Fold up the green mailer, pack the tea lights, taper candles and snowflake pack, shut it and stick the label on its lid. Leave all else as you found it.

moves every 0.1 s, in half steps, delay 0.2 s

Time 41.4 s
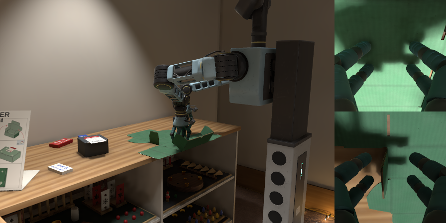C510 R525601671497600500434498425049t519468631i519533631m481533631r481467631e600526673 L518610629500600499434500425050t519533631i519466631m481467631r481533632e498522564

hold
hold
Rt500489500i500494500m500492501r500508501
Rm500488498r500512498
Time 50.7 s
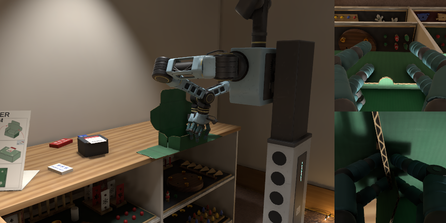C510 R538612653493599492437489423003t518487630i519507627m481508627r481493626e612531677 L541602616487598512433500426049t519533631i519467631m481467631r481533631e497514564

Rt500516493 L500500500
Ri500489495 Lm500498500
Ri500488494
Ri500489495
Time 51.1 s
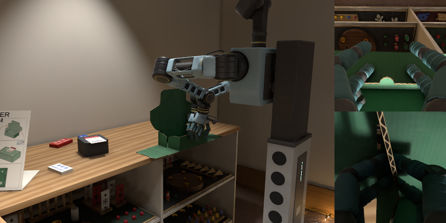C510 R539612653493599492437489423000t518493630i519507627m481508627r481493626e612531677 L541602617487598512433500426049t519533631i519467631m481467631r481533631e497514564

hold
R499504497502500501500
R499506497503500502500
R499510497506500506500 Lm500499501
R501512498507500507500 Lm500500501
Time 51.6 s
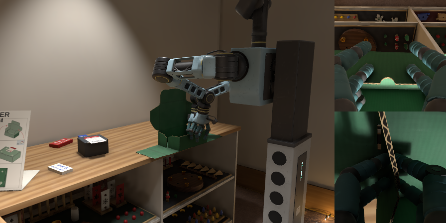C510 R539612653493599493437490423000t518494630i519508628m481508627r481493626e612531677 L541602617487598512433500426049t519533631i519467631m481466631r481533631e497514564

R501516498507498507500 L503500495m500501500
R501518498507500507500 L507500493
R501518498 L511500483
R503518499502500504500 L512500472504500501500
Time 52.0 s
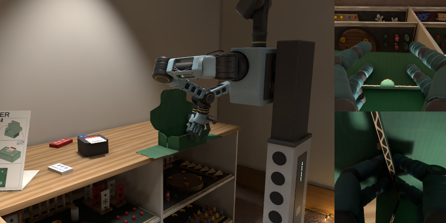C510 R538613653488599497437490423000t518495630i519509628m481508627r481493625e613532677 L541602616487598512433500426049t519533631i519467631m481466632r481533631e497514564

R501520498502500501500i500491496 L503502456513498502500
L486504441525496502500
L465508426538494504500
R499518497500500500500 L445510416549494506500e452524363
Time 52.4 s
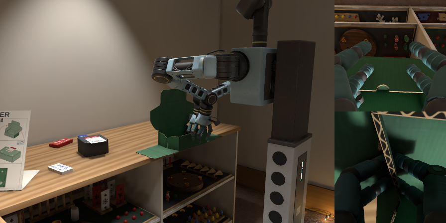C510 R539613653486599499438490423000t518496629i519510628m481508627r481493625e614532677 L543602611486598516433503426049t519533631i519467631m481467631r481533631e496514563

Rr500505499 L432510410558492507500e460552303
L424512409564490509500e487566254
L417520412567486508500e530564237
L412532416566482510500e561546262
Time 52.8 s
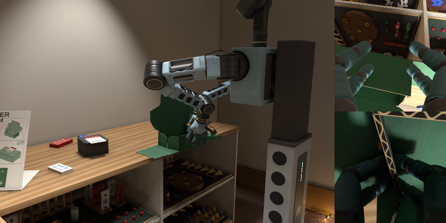C510 R539613653486599499438490422000t518496628i519511628m481508627r481493625e614532677 L535604599482590540435520426050t519533631i519467631m481467631r481533631e488518540

L410550419563480513500e572536322
L412568423559478512500e559534395
L415582429558476510500
L419586442556476506500
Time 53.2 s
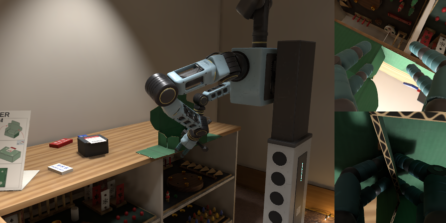C510 R539613653486599499438490422000t518496628i519511628m481508627r481493626e614532678 L518610584470563571442547434050t519533631i519467631m481467631r481533631e496528499

L427580459550478504500
L436570474541482503500
L451554491529486503500
L462538504518490502500
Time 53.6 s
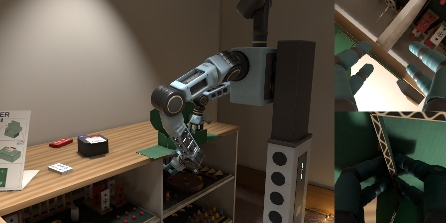C510 R539613653486599499438490422000t518496628i519511628m481508627r481492626e614532677 L504623574457537582449565444050t519533631i519467631m481467631r481533631e501537496

L476522508
L488510504
hold
hold
